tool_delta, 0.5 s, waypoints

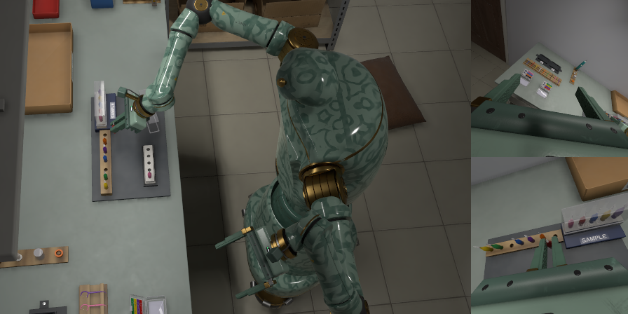R -240 1704 1086, -69 72 -9, -12 0 99, 11. L 103 1376 506, -81 53 -25, -40 -20 89, 110. Base. Camera 2573, 7 86 50, 100 -8 0

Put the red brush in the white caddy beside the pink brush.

R448389435500500500497 L500500500 B500500500
